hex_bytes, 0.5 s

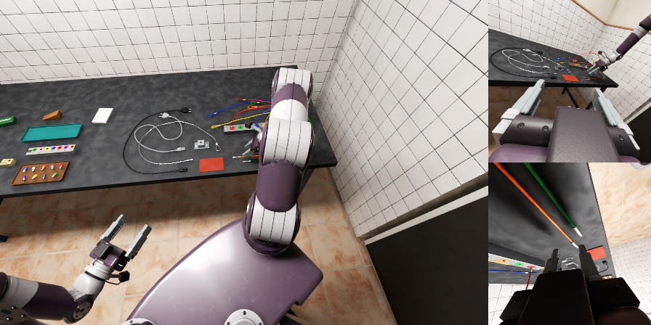R 15 755 545, -52 84 12, -23 0 -97, 36. L -343 650 185, 38 7 92, 91 -19 -36, 94. Camera 810, 0 84 54, 100 0 0

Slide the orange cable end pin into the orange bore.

7EB81A9E880780181CC2E800800800800800800000
